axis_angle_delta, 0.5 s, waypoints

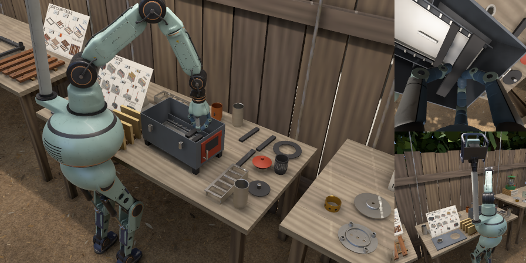R 303 -348 844, 3 -2 -100, -6 -100 2, 15, tips 0 -26 146, 5 8 142, -7 8 142. Base. Camera -903 -1252 1902, 65 49 -58, 61 -79 0

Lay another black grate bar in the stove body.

position: 0.1 -1.6 -5.6; rotation: -0.96 -0.27 0.09 0.4; gripper: 0.0; thumb: 0.0 2.4 -1.2; index: -0.9 -1.9 -1.1; middle: 1.0 -1.6 -1.0
base: 0.0 0.0 0.0
